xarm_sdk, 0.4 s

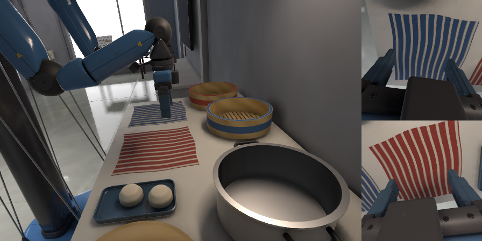R 508 -125 149, 0 0 -100, 0 -100 0, 94. L 492 238 149, 0 0 -100, 0 -100 0, 94. Base. Camera 574 -751 390, -4 91 -42, 100 0 -9
right.set_servo_cartesian([507.5, -124.6, 148.9, 180.0, 0.1, 0.0])
right.set_gripper_position(850)
left.set_servo_cartesian([492.1, 238.0, 148.6, 180.0, 0.0, 0.0])
left.set_gripper_position(850)
base.move(0.0, 0.0, 0.0)

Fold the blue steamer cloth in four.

right.set_servo_cartesian([502.4, -111.5, 142.0, 180.2, -1.6, 6.0])
right.set_gripper_position(787)
left.set_servo_cartesian([484.8, 243.3, 139.9, 180.4, -1.5, -6.5])
left.set_gripper_position(769)
base.move(-0.2, -0.1, 0.0)
